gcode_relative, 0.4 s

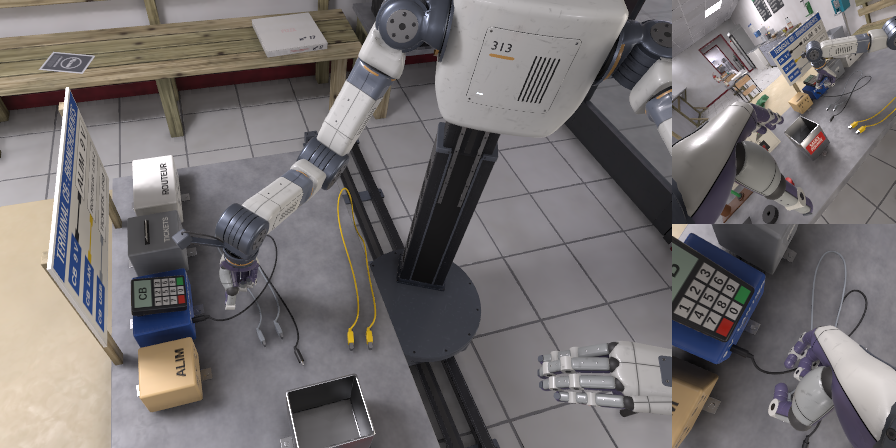R 502 -470 901, 55 6 -83, -77 -34 -54, 11, tips 17 29 106, 17 66 108, 7 44 74, -10 40 66, -22 39 59. L 652 93 1179, -12 -33 -94, -2 94 -33, 96, tips 15 12 123, 21 -106 124, 4 -106 125, -13 -107 122, -28 -104 102. Base. Camera 956 -214 1774, -63 -7 -77, -18 98 6

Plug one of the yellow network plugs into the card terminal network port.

T1 G91 G1 X-6.0 Y51.2 Z9.8 A-8.5 B6.0 C12.8 S10.6
